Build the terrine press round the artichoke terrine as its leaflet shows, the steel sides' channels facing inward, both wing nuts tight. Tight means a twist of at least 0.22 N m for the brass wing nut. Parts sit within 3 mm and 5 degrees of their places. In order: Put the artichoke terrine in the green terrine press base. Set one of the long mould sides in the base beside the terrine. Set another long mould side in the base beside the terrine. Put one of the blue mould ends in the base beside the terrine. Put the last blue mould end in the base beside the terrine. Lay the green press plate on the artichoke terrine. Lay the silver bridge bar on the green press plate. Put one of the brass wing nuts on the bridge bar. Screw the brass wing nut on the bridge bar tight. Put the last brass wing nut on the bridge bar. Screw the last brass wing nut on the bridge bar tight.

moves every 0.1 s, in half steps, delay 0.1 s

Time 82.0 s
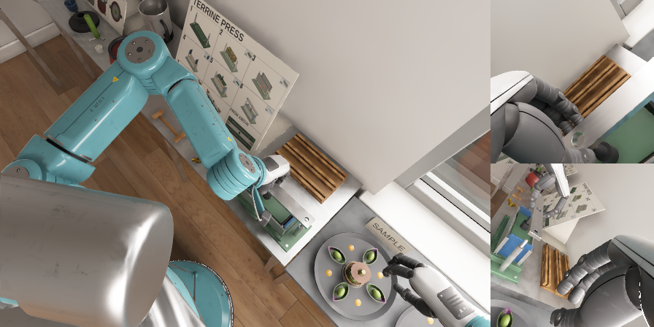C564 R576646260489596525462472588017t515531625i524562626m506563625e559625169 L518659313500600500427500431025t515473624i523433625m507433625e454604354

Lt500485495
hold
hold
L501502498
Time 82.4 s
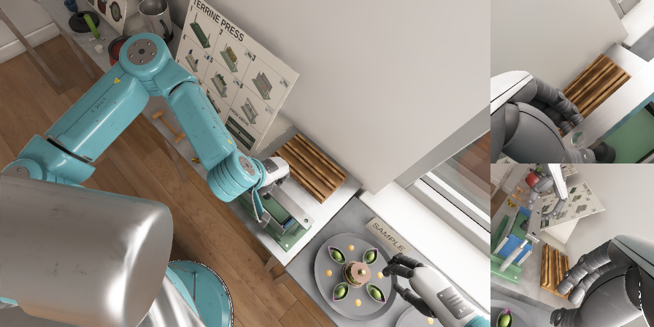C564 R576646260489596525462472588017t515531625i524562626m506563625e559625169 L518660313500600500427500431025t515473624i523433625m507433625e454605354

L499508497499502502500
L499510497
L500510500
L500510500
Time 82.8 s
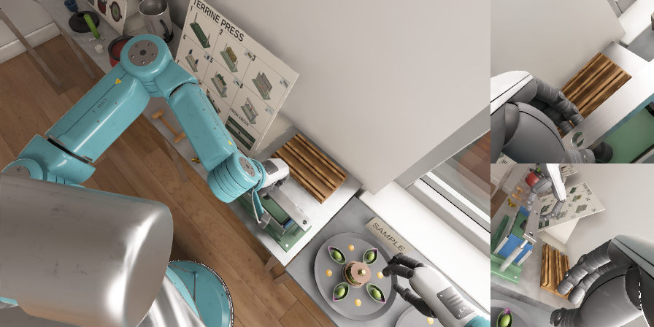C564 R576646260489596525462472588017t515531625i524562626m506563625e559625169 L518662313499600500427499432025t514473624i523433625m507433625e454606354

L500510500
L501510498
L500510500
L500510500
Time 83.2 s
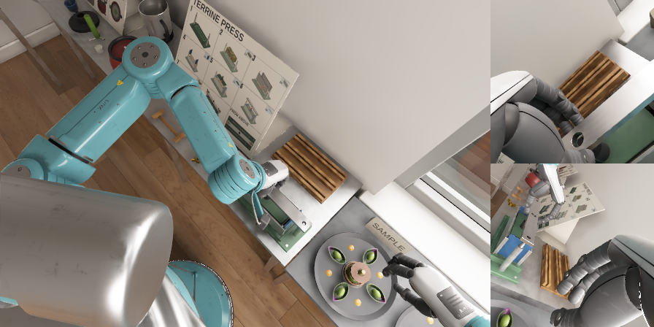C564 R576646260489596525462472588017t515531625i524562626m506563625e559625169 L518664313499600500427499432025t515473624i523433625m507433625e455607354

L500510500
L500510500
L500510500
L500510500
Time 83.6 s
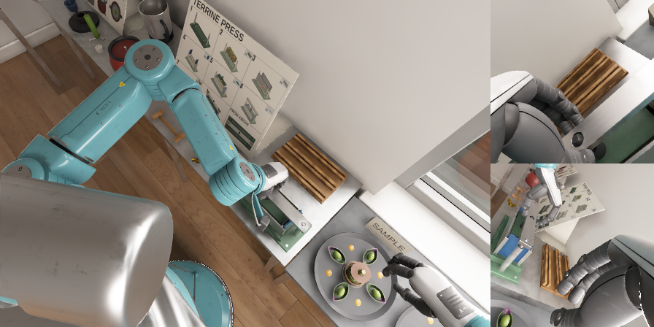C564 R576646260489596525462472588017t515531625i524562626m506563625e559625169 L518666313499600500427499432025t515473624i523433625m507433625e455609354

L500510500
L500510500
L500508500
L500504500
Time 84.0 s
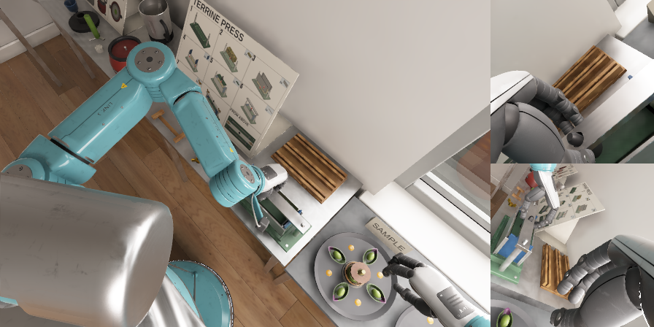C564 R576646260489596525462472588017t515531625i524562626m506563625e559625169 L518669313499600500427499432025t515473624i523433625m507433625e455610354

hold
hold
L500500500t500489498i500505499m499506498
Lt500496499i500502499m500502499
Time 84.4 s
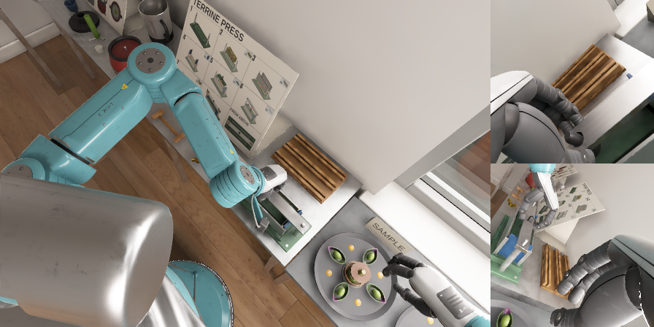C564 R576646260489596525462472588017t515531625i524562626m506563625e559625169 L518669313499600500427499432025t515473624i523433625m507433625e455610354

Lt500501500i500499500m500499500
Lt500501500i500498500
Lt500501500i500498500m500498500
Lt500502500i500497500m500497500
Lt500506500i500495500m500493500
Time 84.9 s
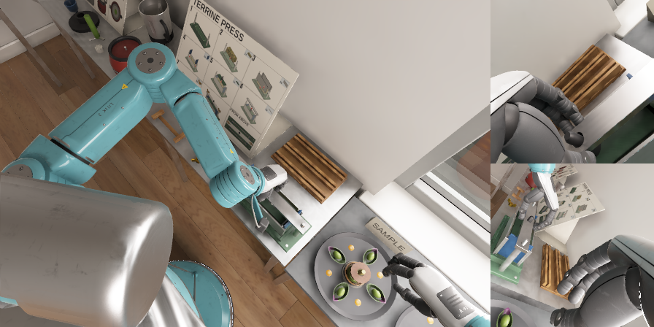C564 R576646260489596525462472588017t515531625i524562626m506563625e559625169 L518669313499600500427499432029t514475624i524431625m506431626e455610354

Li500495500
hold
Lt501502500
L500496500
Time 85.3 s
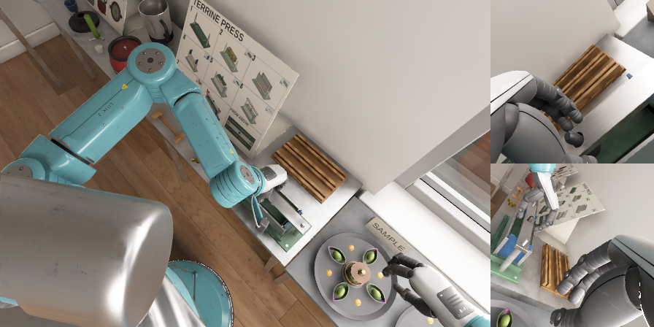C564 R576646260489596525462472588017t515531625i524562626m506563625e559625169 L518669313499600500427499432040t514481624i524426625m507425626e455610354

L500474500e500478496
L497448503500498500500t500497500i500502500m500503499
L478436523500484500500t500495500i500504500m500506499
L453440548500468500500m500505500
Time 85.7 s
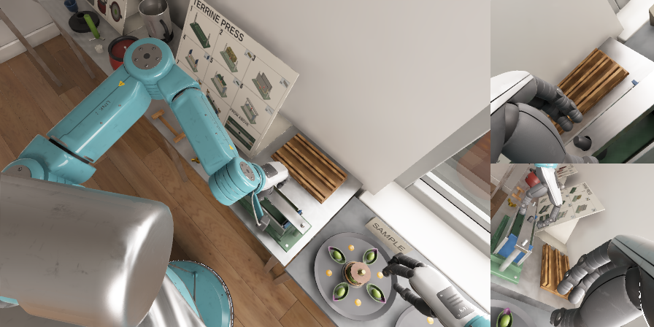C564 R576646260489596525462472588017t515531625i524562626m506563625e559625169 L517662313499600500428499431039t515480624i524426625m507426625e453605355

L430464573500452500500t500496500i500504500m500504500e446476528
L418488588502440501500t500499500i500499500m500499500e438466527
L411502594501434503500t500495499i500502500m500502499e431454522
Re500498500 L408508591501434503500t500501500i500499500m500500501e427450516
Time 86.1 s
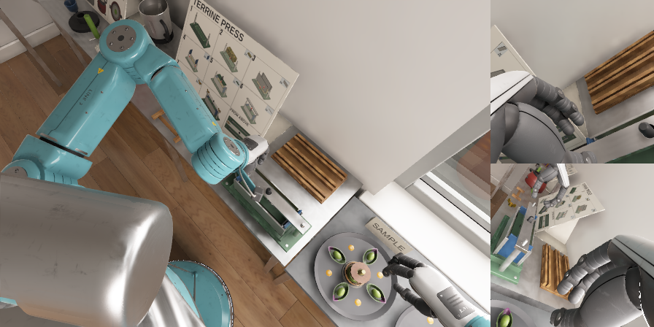C564 R575646260489596525462472588017t515531625i524562626m506563625e559625169 L504656327500600500452500412031t515476624i524430625m506430625e444600359

L402520580502434501500t500495499i500503500m500503500e433460512
L395536564502436501500t500501501i500501501m500501501e440474511
L396558545499440502500t500498500i500501500m500502499e453506516
L400574529499446502500t500492498i499504499m500505498e467532519
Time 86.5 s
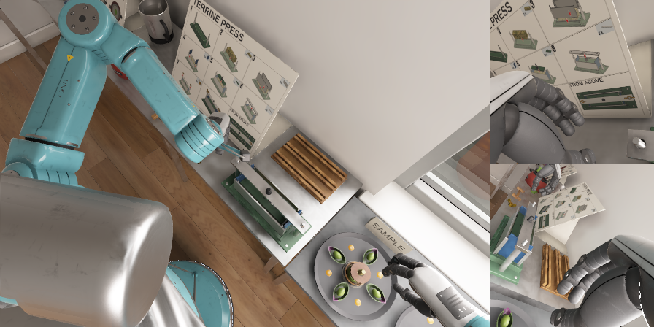C564 R575646260489596525462472588017t515531625i524562626m506563625e559625169 L484660343500600500497500400027t515473624i524431625m506432625e429592362

L422588517501460503500t500501500i500501500m500499500
L449590510502474501500m500498501
L475576503502486501500
L491552501
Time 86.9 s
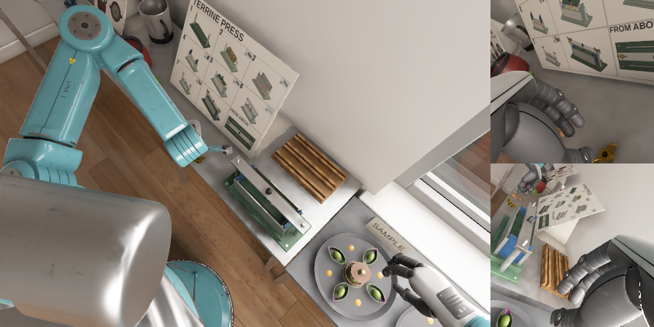C564 R575645260489596525462472588017t515531625i524562626m506563625e559624169 L468677347500600500527500404025t515472624i524432625m507432625e425601366

L498526499
hold
hold
hold
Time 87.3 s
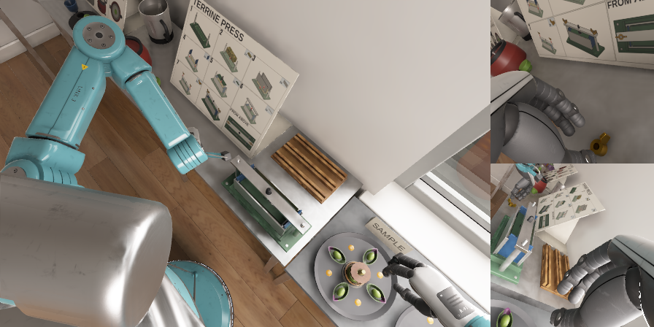C564 R575645260489596525462472588017t515531625i524562626m506563625e559624169 L466684347500600500529500404027t515474624i524432626m507432625e426606367

L502520501500498500500
L502538501500496500500
L501544503498494499500e515522500
L499536502498494499500
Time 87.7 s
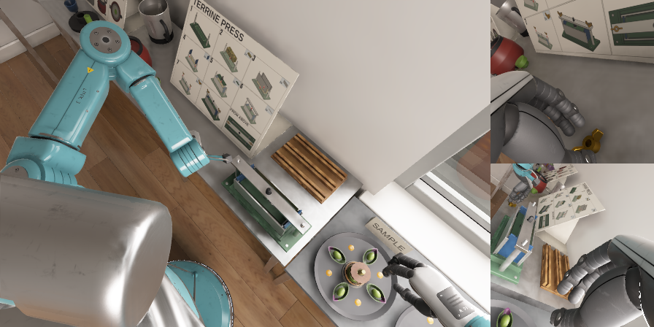C564 R576646260489596525462472588017t515531625i524562626m506563625e559624169 L467689347500600500531500405027t515474624i524432626m507432625e428609367

L500520500
hold
L500500500
Lt500498500i500503500m500503500
Lt500496500i500506500m500505500
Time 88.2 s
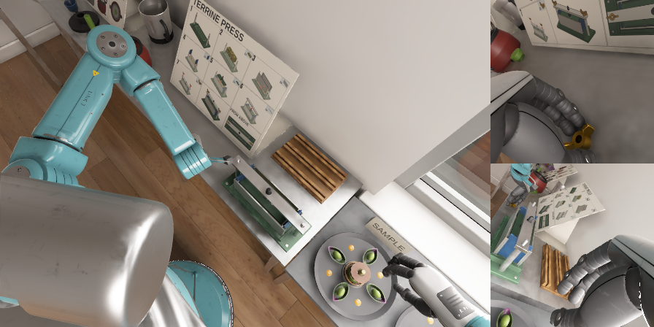C564 R575645260489596525462472588017t515531625i524562626m506563625e559625169 L467693347500600499533499406027t515474624i524432626m507432625e429611367

Lm500505500
Lt500496500i500506500m500505500
Lt500497500i500506500m500505500
Lt500497500i500506500m500505500
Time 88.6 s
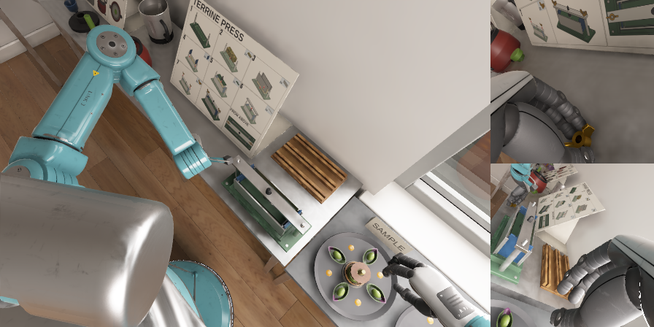C564 R576646260489596525462472588017t515531625i524562626m506563625e559625169 L467693347500600499533499406018t515470624i524438626m506437625e429611367

Lt500497501i500506500m500505500
Lt500501500i500501499m500506499
Lt500496499i499503499m500502499
L500502500t501490497i499504498m500503498
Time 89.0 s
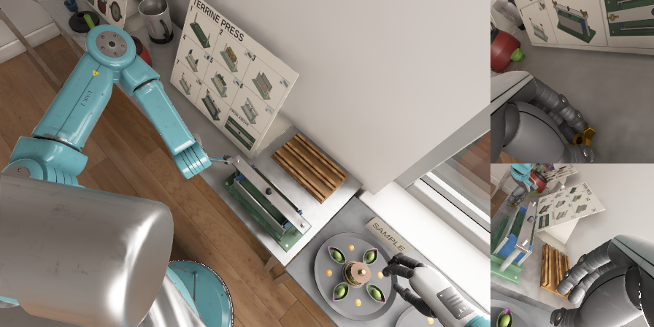C564 R575646260489596525462472588017t515531625i524562626m506563625e559625169 L467693347500600499533499406012t515470625i524443626m507442626e429611367

Lt501487496i499505498
Li499505498m499504498
Lt501488497i499506499m499506498
Li499507498
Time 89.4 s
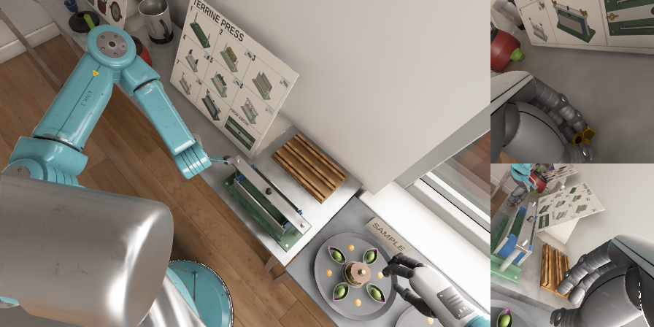C564 R576646260489596525462472588017t515531625i524562626m506563625e559625169 L467693347500600499533499406010t515468624i524443625m507442625e429611367

Lm500506497
L500496500t501487496m500506497
L503476499
L504452500500502500500
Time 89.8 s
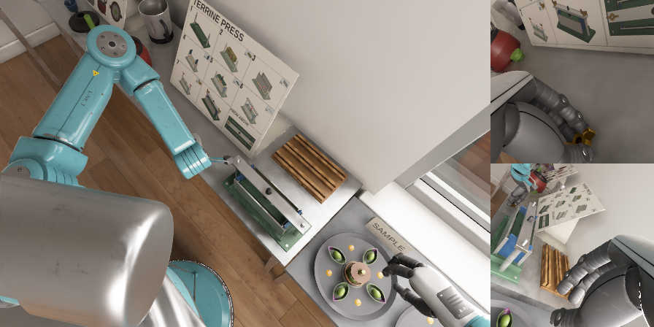C564 R576646260489596525462472588017t515531625i524562626m506563625e559625169 L467693347500600499533499406009t515468624i524445625m506442625e429611367

L515426500500506500500t502487496
L529406498500512500500
L547398495502518501500e501436486
L564402491502526501500e516434476
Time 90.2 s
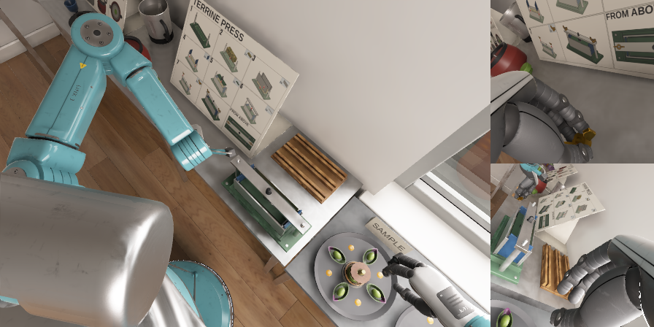C564 R575645260489596525462472588017t515531625i524562626m506563625e559624169 L471675347500600500527500404009t515467624i524445625m507442625e427599365

L576410483500532500500
L583422470500538500500
L586442452500544500500
L588464434500546500500
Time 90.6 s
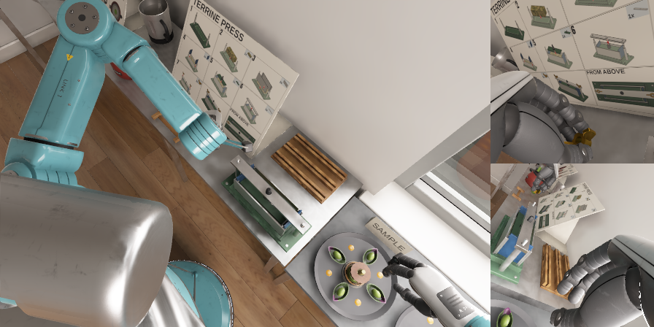C564 R576646260489596525462472588017t515531625i524562626m506563625e559624169 L485659344500600500507500400009t515467624i524445625m507442625e432591361

L587482420500548500500e569486461
L583494415500550500500t503487496i498506498m499507497e567492460
L582500412499550497500e564496457
L583502410499548497500
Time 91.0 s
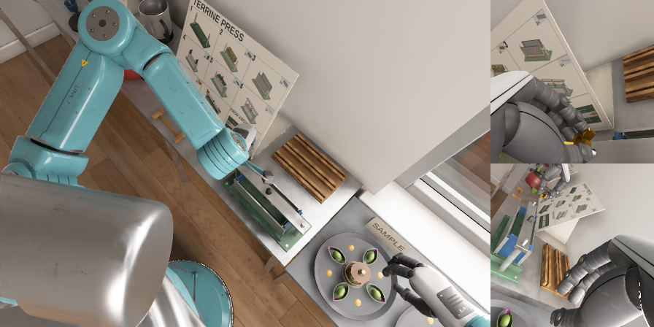C564 R576646260489596525462472588017t515531625i524562626m506563625e559624169 L503654328499600501472500404009t515467624i524444625m506442625e446588353

L583500410498548499500
L581500409498550499500
L580500411499550497500e551508451
L579504413499548497500
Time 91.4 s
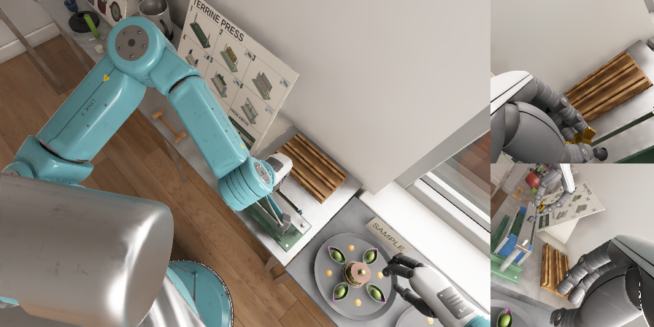C564 R576646260489596525462472588017t515531625i524562626m506563625e559624169 L521654309499600501440500420009t515467624i524444626m506443625e459589343

L571512425499542497500
L558524439498534499500e540550475
L535532465498520499500e530566495
L514536486499508497500e517560505
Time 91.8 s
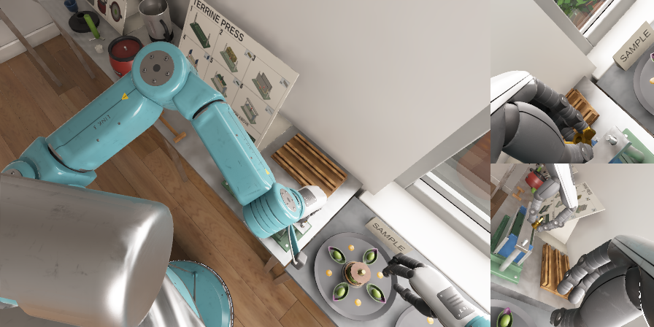C564 R576645260489596525462472588017t515531625i524562626m506563625e559624169 L536656293499600501419500442009t515467624i524444626m506443625e469594334

L503524499e505534509
hold
hold
hold
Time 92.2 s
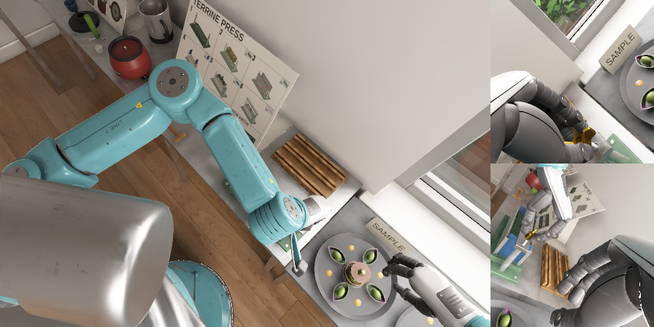C564 R575646260489596525462472588017t515531625i524562626m506563625e559625169 L538661291500600500417500445009t515467624i524444626m506443625e472602335

L499502502
L501506503
L503510503499500502500e503522503
L502512501e502528507
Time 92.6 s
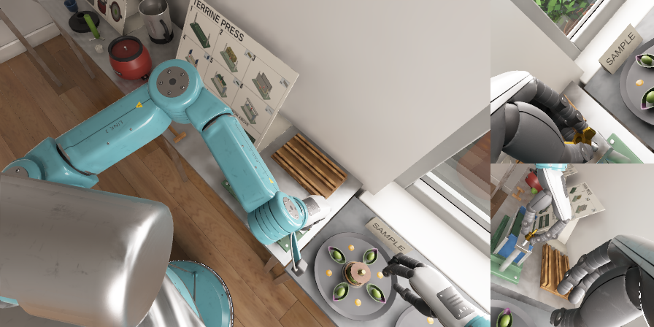C564 R575645260489596525462472588017t515531625i524562626m506563625e559624169 L538661292500600500417500445009t515467624i524444626m506443625e471602335

L500510500e503524503
L500510500e504522501
L500512500e500520504
L500512500e500522504
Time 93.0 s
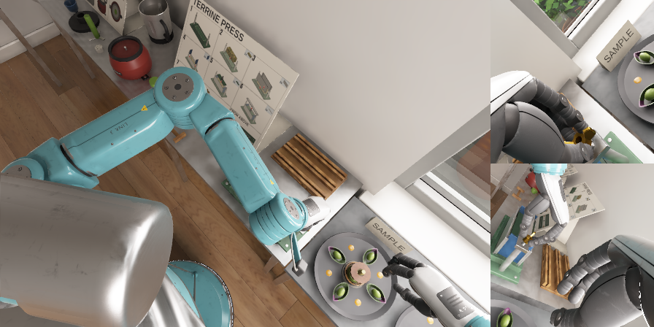C564 R576646260489596525462472588017t515531625i524562626m506563625e559624169 L538664292499600500417499445009t515467624i524444626m506443625e472608336

L500510500e501522503
Le502518501
Li498507497m500504498
hold
